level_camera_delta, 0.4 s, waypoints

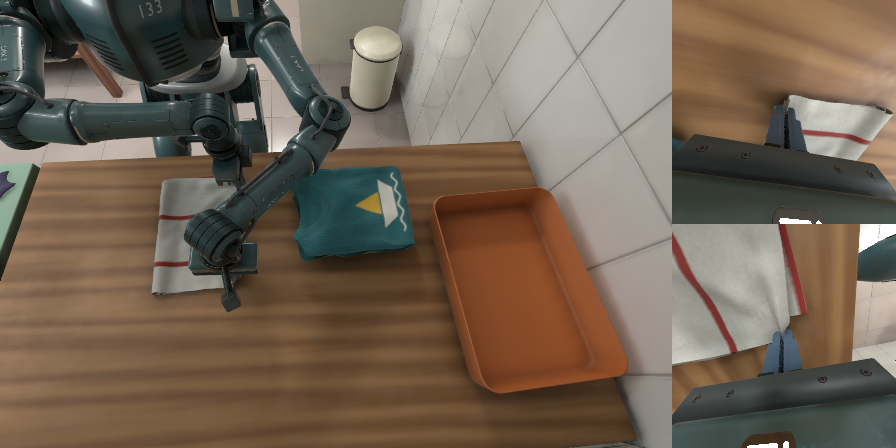R -203 646 399, 0 100 -1, -7 1 100, 3. L -189 645 180, -12 99 1, -99 -12 -7, 3. Base. Camera 665, 3 91 41, 100 -3 0

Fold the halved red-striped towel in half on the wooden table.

R496490500500500495497 L497491500500500500497
